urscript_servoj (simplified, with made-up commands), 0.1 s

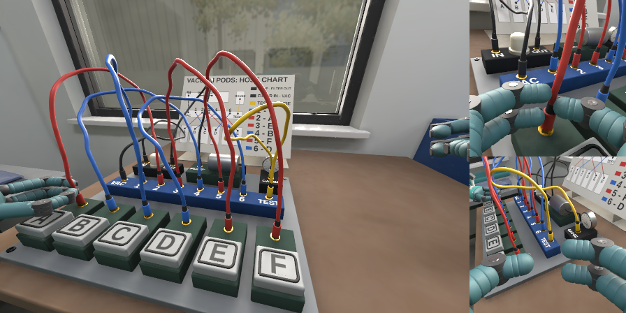R joints -7 61 13 128 -67 45 -133, 375 -238 192, 50 81 -30, 83 -55 -9, 22, tips 0 -20 130, 12 19 131, -12 19 131. L joints 6 17 29 103 -92 70 -151, 459 308 72, 72 -67 -19, -67 -74 8, 4, tips 0 14 130, 12 -5 131, -12 -10 130. Torso joints 481. Base. Head 0 23. Camera 201 0 252, 92 0 -39, 0 -100 0
right: servoj([-0.1285, 1.0637, 0.2299, 2.2288, -1.1703, 0.7791, -2.3290])
right: rq_move(210)
right: set_thumb([0.000, -0.020, 0.130])
right: set_index([0.012, 0.019, 0.131])
right: set_middle([-0.012, 0.019, 0.131])
left: servoj([0.1047, 0.2942, 0.4980, 1.8018, -1.6104, 1.2252, -2.6424])
left: rq_move(247)
left: set_thumb([0.000, 0.014, 0.130])
left: set_index([0.012, -0.005, 0.131])
left: set_middle([-0.012, -0.010, 0.130])
set_torso([0.481])
set_base([0.000, 0.000, 0.0000])
set_head([0.0001, 0.4025])

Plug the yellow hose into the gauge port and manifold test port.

left: rq_move(255)
left: set_thumb([0.000, 0.009, 0.127])
left: set_index([0.012, -0.002, 0.129])
left: set_middle([-0.012, -0.008, 0.129])
